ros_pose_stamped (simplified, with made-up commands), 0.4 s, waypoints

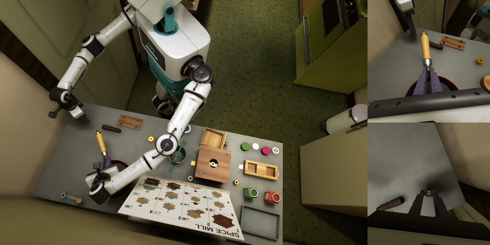R 583 -72 860, 0 0 -100, 15 -99 0, 30. L 580 223 913, -16 -65 -74, -97 23 0, 11. Base. Camera 408 559 1866, -25 -28 -93, -82 57 5
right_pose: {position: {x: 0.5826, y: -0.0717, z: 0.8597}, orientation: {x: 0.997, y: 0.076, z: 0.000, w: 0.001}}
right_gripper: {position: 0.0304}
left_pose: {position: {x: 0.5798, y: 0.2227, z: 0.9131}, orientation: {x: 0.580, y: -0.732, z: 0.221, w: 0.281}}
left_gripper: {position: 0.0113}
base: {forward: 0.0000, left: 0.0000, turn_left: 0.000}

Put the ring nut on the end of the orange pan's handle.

right_pose: {position: {x: 0.5753, y: -0.0581, z: 0.9106}, orientation: {x: 0.992, y: 0.080, z: 0.028, w: -0.090}}
right_gripper: {position: 0.0209}
left_pose: {position: {x: 0.5792, y: 0.2228, z: 0.9151}, orientation: {x: 0.579, y: -0.731, z: 0.224, w: 0.284}}
left_gripper: {position: 0.0002}
base: {forward: -0.0001, left: 0.0001, turn_left: 0.000}
